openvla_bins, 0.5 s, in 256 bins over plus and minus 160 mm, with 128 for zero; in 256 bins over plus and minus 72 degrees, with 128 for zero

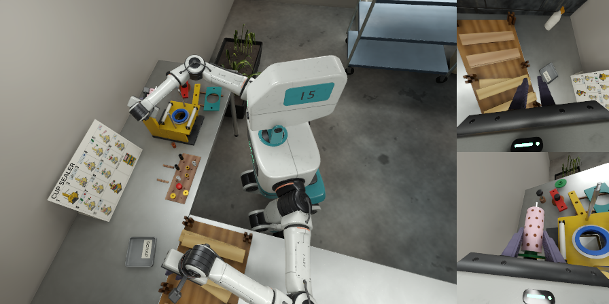R -399 -250 1288, -13 -33 93, 88 40 27, 48. L -177 395 833, -42 49 77, -86 -49 -15, 25. Base. Camera 1209, -9 -45 -89

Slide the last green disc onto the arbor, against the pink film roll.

128 128 128 128 128 128 123 128 128 128 128 128 128 51 128 128 128
